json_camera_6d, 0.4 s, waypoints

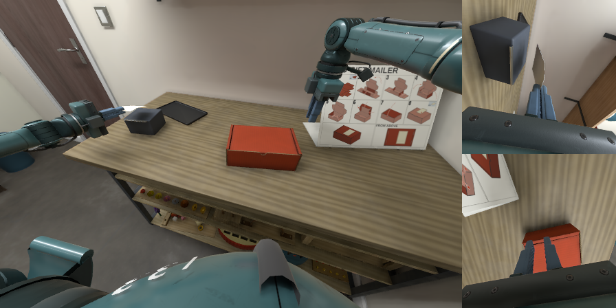R 260 -121 498, -1 74 67, -11 67 -74, 19. L -409 -161 568, 53 -50 69, 1 -80 -59, 0. Base. Head 12 42. Camera 400, 0 -74 -67
{"right": {"position": [0.260, -0.121, 0.498], "rotation": [0.994, 0.080, -0.076, -0.111, 0.669, -0.735], "gripper": 0.019}, "left": {"position": [-0.409, -0.161, 0.568], "rotation": [-0.851, -0.316, 0.420, 0.006, -0.805, -0.594], "gripper": 0.000}, "base": [0.000, 0.000, 0.000], "head": [0.211, 0.734]}

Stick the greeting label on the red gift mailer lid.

{"right": {"position": [0.242, -0.124, 0.501], "rotation": [0.994, 0.078, -0.075, -0.108, 0.671, -0.734], "gripper": 0.016}, "left": {"position": [-0.341, -0.148, 0.556], "rotation": [-0.851, -0.315, 0.420, 0.007, -0.807, -0.591], "gripper": 0.005}, "base": [0.000, 0.000, 0.000], "head": [0.210, 0.732]}
